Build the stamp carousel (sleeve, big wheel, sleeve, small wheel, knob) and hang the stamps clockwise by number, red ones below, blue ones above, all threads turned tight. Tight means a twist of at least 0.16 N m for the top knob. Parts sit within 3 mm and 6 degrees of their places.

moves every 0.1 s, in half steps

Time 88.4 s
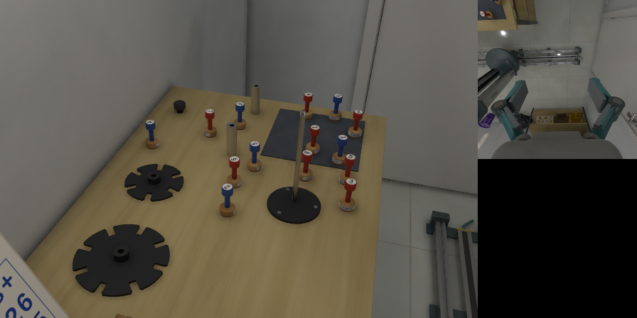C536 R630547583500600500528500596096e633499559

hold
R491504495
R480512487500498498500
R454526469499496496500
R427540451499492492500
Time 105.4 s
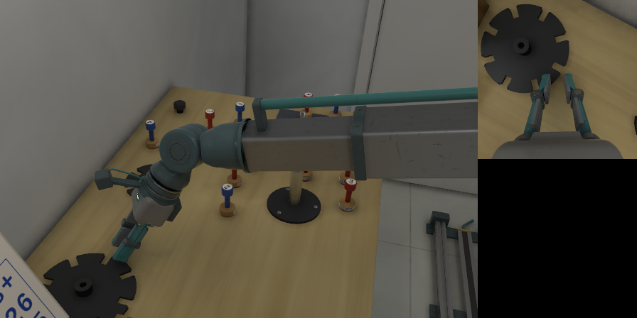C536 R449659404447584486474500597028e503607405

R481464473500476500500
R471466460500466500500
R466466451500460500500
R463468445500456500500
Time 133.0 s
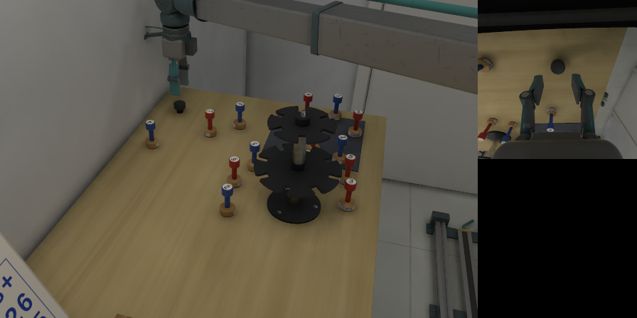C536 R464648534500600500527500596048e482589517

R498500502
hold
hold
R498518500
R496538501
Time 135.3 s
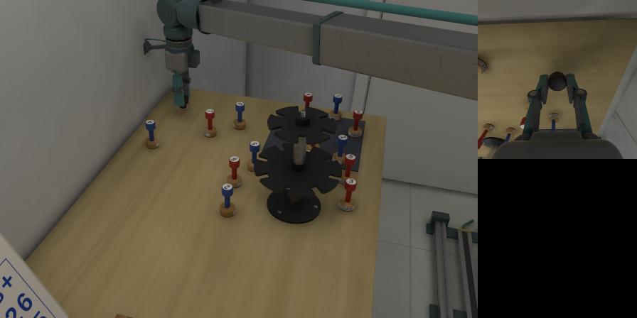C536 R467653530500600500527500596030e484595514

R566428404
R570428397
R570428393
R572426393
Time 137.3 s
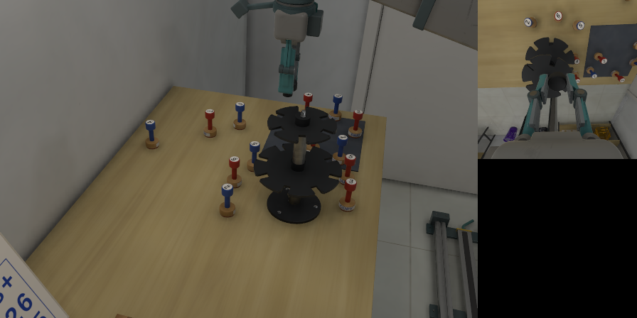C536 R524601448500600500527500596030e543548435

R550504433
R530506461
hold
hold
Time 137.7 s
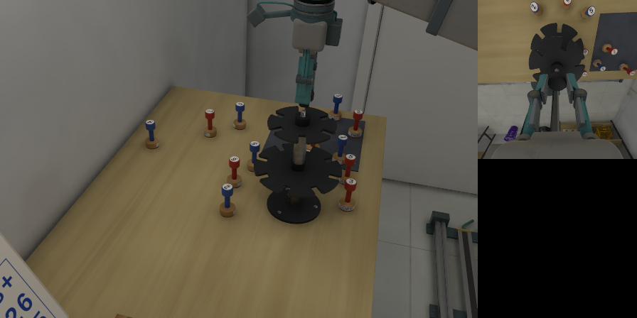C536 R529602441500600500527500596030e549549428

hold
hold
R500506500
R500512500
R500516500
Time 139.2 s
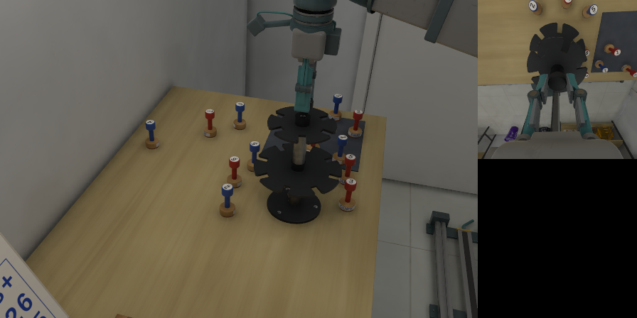C536 R529605441500600500531500595030e550552428

R500502500500626500500
R500502500500640500500
R500502500500646500500
R500502500500648500500
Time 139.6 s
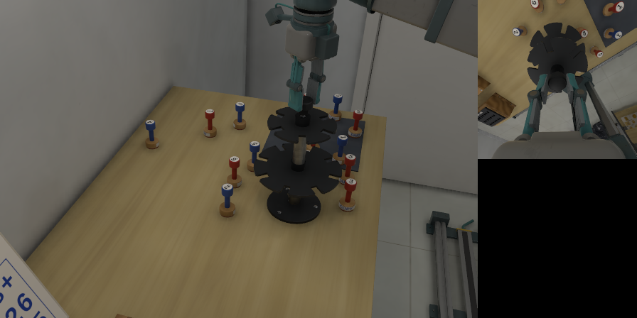C536 R529605441500600500585500553030e550552428

R500502498500648500500
R500502498500648500500
R500502498500648500500
R498502498500648500500
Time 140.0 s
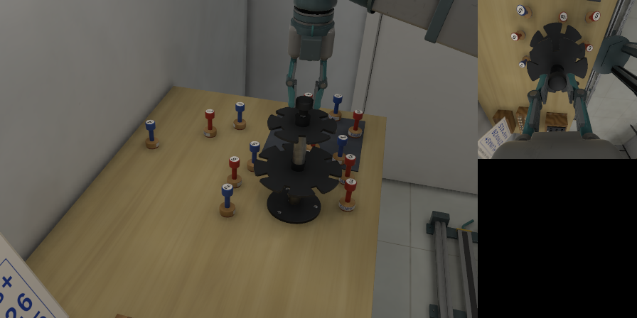C536 R529605441500600500597500477030e550552428

R498502498500648500500
R498502498500648500500
R498502498500648500500
R498502498500648502500
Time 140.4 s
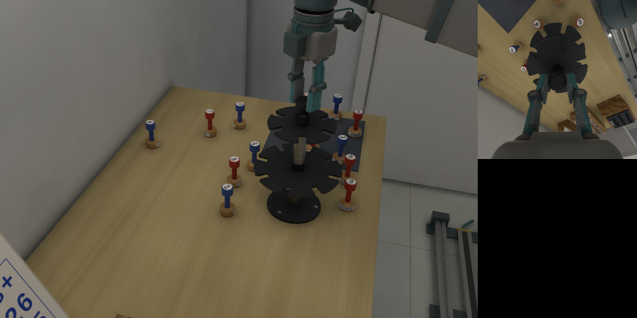C536 R529606441500600500552500415030e550553428

R498502500500648502500
R498502500500642502500
R496502501500604500500
R496500501500562500500
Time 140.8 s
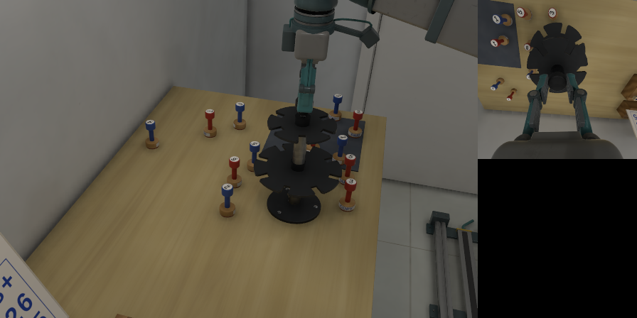C536 R529606441500600500481500402030e550553428

hold
hold
hold
hold
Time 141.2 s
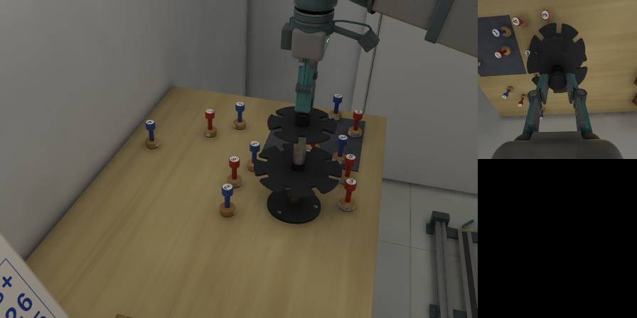C536 R529606441500600500469500405030e550553428

R500500500500500500500
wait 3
R498500500500494500512
R498500500500482500500
R496500501500444500500
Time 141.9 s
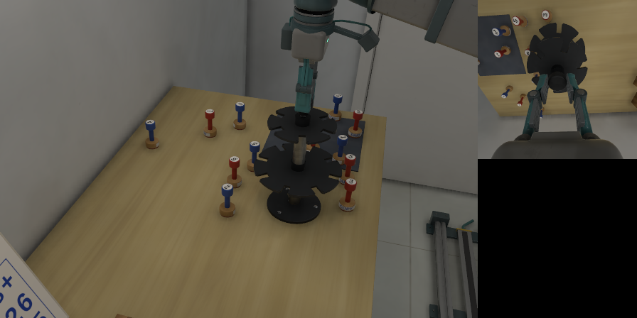C536 R529606441500600500472500404033e550553428

R498502500500404502500
R500502500500374502500
R500500500500360500500
R500500500500354500500
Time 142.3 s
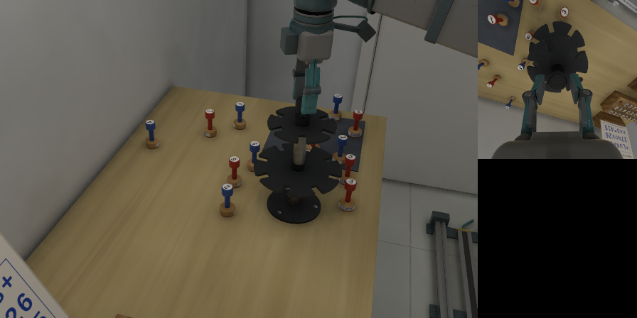C536 R529606441500600500527500404042e550553428

R500500500500350500500
R500500500500350500500
R500500500500350500500
R500500500500350500500
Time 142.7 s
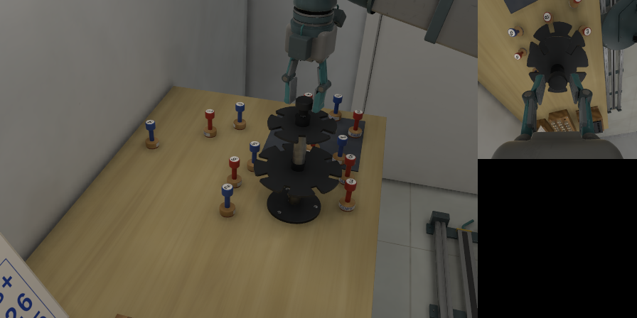C536 R529606441500600500588500453042e550553428

R500500500500350500500
R500500500500350500500
R500500500500350500500
R500500500500350500500
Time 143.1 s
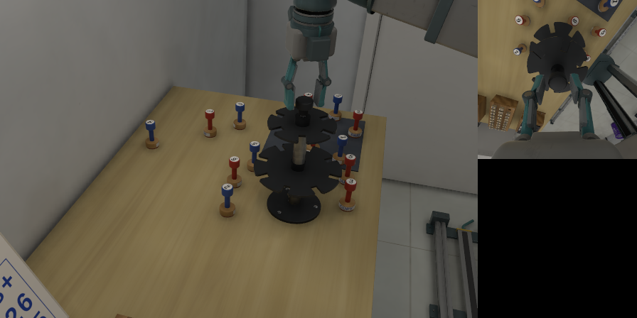C536 R529606441500600500598500521042e550553428

R500500500500350500500
R500500500500350500500
R500500500500350500500
R500500500500352500500
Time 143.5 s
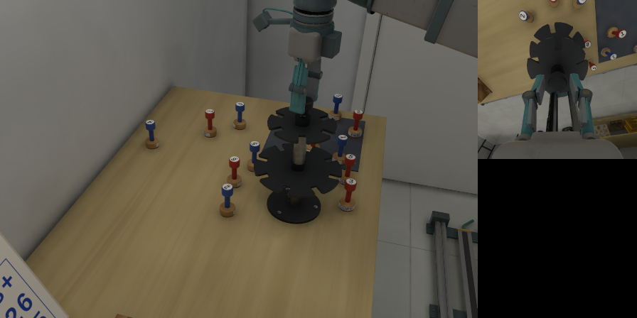C536 R529606441500600500544500590042e550553428

R500500500500352500500
R500500500500350500500
R500500500500350500500
R500500500500350500500
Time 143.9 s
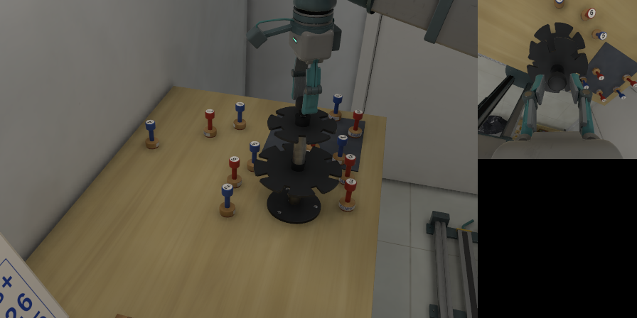C536 R529606441500600500467500594042e550553428

R500500500500350500500
R500500500500350500500
R500500500500350500500
R500500500500350500500
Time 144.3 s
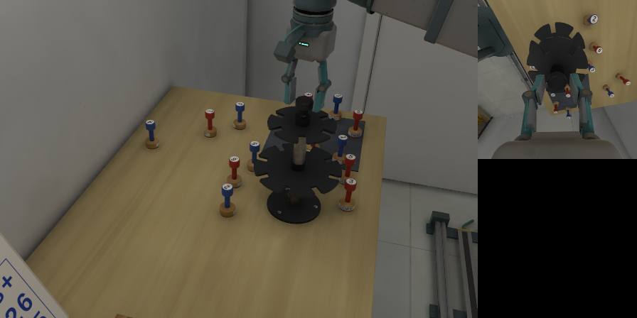C536 R529606441500600500414500550042e549553428

R500500500500350500500
R500500500500350500500
R500500500500358500500
R500500500500390500500
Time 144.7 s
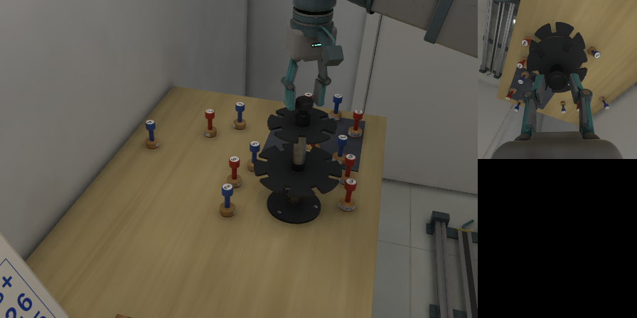C536 R529606441500600500407500464042e549553428

R500500500500428500479
R500500500500458500500
R500500500500482500500
R500500500500530500500
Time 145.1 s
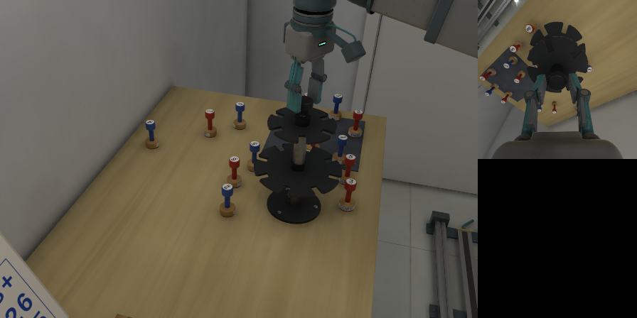C536 R529606441500600500423500436033e549553427

R500500500500582500500
R500500500500622500500
R500500500500642500500
R500500500500650502500
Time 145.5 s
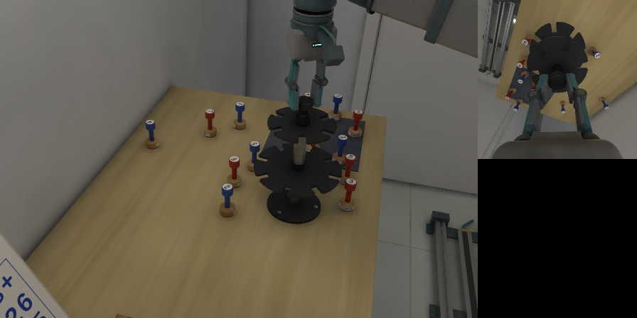C536 R529606441500600500402500482030e549553428

R500500500500654500500
R498500500500654500500
R498500498500654500500
R498500498500654500500
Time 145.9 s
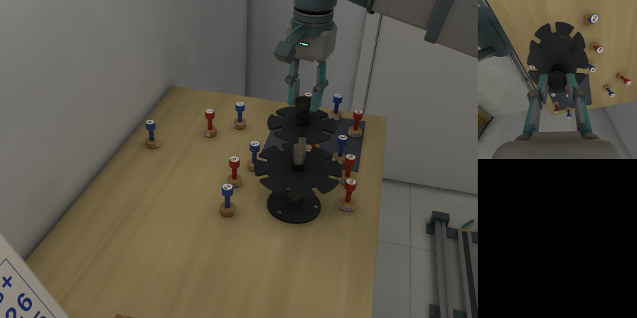C536 R529606441500600500419500559030e550553428

R498500500500654500500
R498500500500654500500
R498500500500654500500
R498500500500654500500
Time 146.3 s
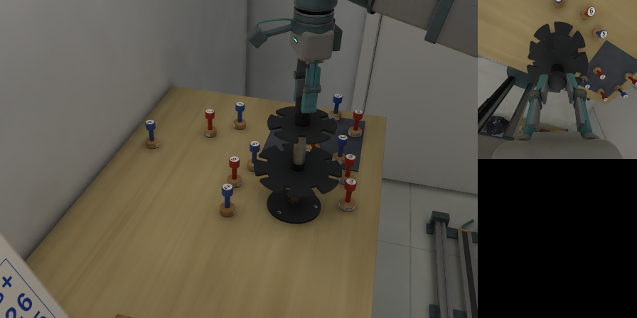C536 R529606441500600500489500599030e550553428

R498500500500654500500
R498500500500654500500
R498500500500654500500
R498500500500654500500
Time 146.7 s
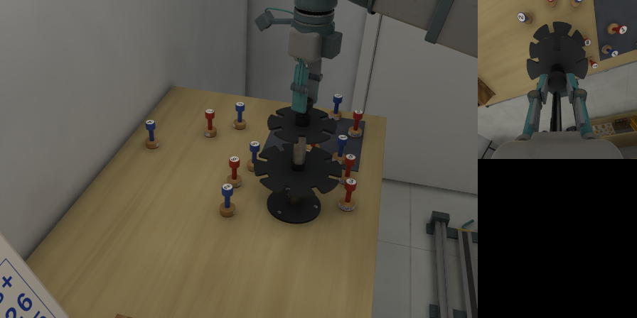C536 R529606441500600500565500576030e550553428

R498500500500654500500
R498500500500654500500
R498500500500654500500
R498500502500654500500
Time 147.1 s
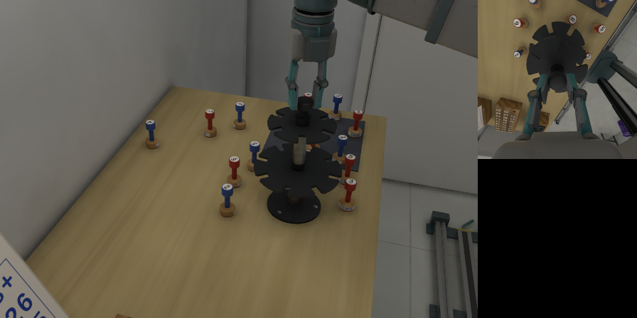C536 R529606441500600500600500504030e550553427

R498500502500652500500
R498500502500652500500
R498500502500654500500
R500500500500654500500
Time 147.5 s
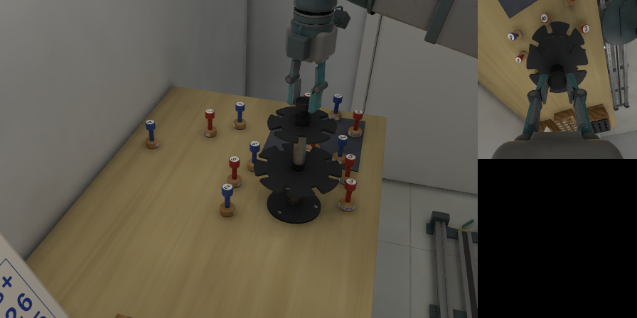C536 R529606441500600500571500430030e550553428

R500500500500654500500
R500500500500654500500
R500500500500646500500
R500500500500608500500
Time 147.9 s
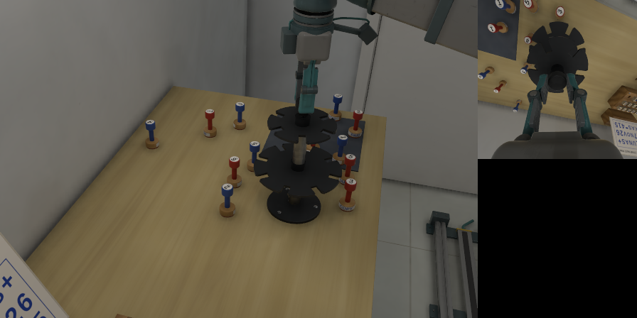C536 R529606441500600500507500400030e550553427

R500500500500564500500
hold
hold
hold
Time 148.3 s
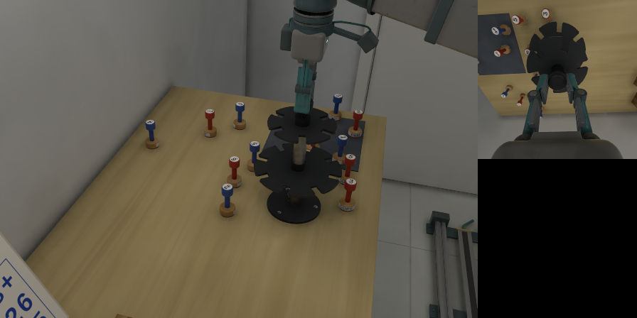C536 R529606441500600500470500404030e550553427

hold
R500500500500494500512
R500500500500482500500
R500500500500446500500
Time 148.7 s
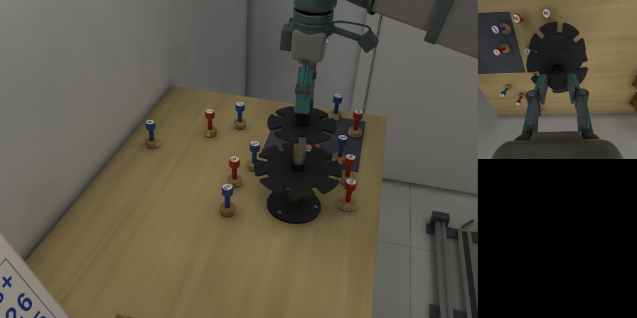C536 R529606441500600500475500403039e550553427

R500500500500406500500
R500500500500374500500
R500500500500360500500
R500500500500354500500
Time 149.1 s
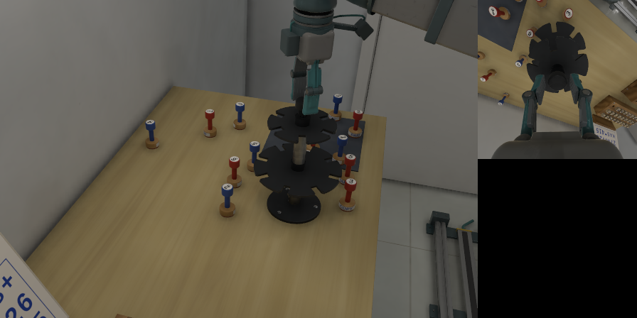C536 R529606441500600500528500404042e550553427

R500500500500352500500
R500500500500350500500
R500500500500350500500
R500500500500350500500
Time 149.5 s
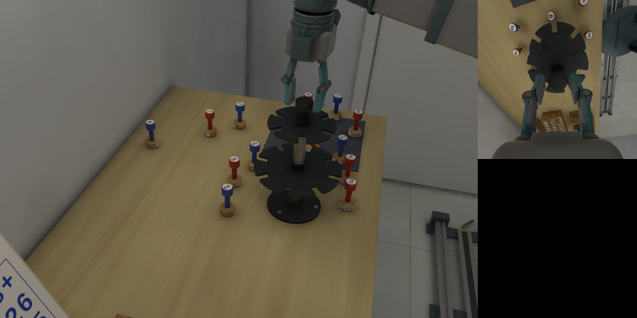C536 R529606441500600500588500453042e550553427

R500500500500350500500
R500500500500350500500
R500500500500350500500
R500500500500350500500
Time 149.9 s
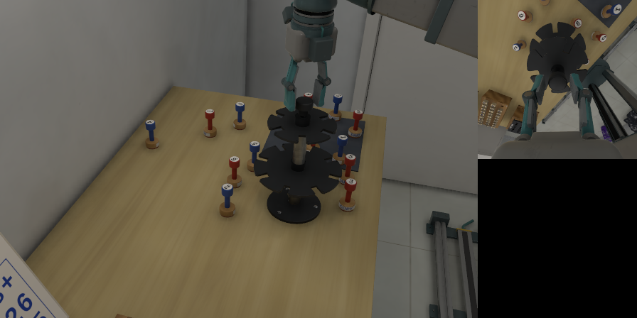C536 R529606441500600500592500540042e550553428

R500500500500350500500
R500500500500350500500
R500500500500350500500
R500500500500350500500
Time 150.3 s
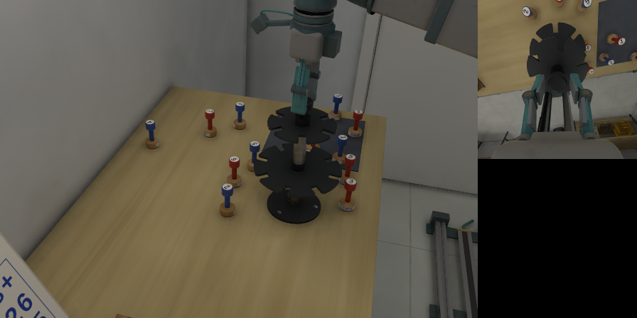C536 R529606441500600500535500594042e550553428

R500500500500350500500
R500500500502350500500
R500500500502350500500
R500500500500352500500
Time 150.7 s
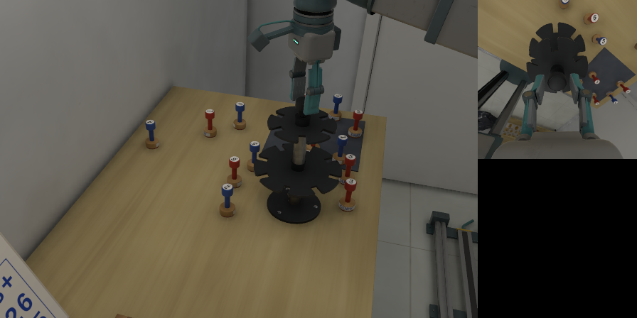C536 R529606441500600500457500590042e550553427

R500500500500352500500
R500500500500350500500
R500500500500350500500
R500500500500350500500
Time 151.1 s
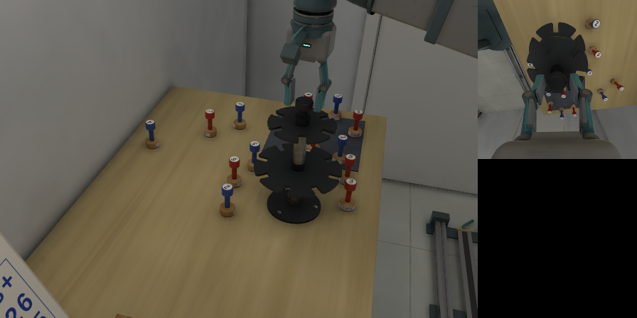C536 R529606441500600500405500532042e550553427

R500500500500350500500
R500500500500350500500
R500500500500356500500
R500500500500390500500
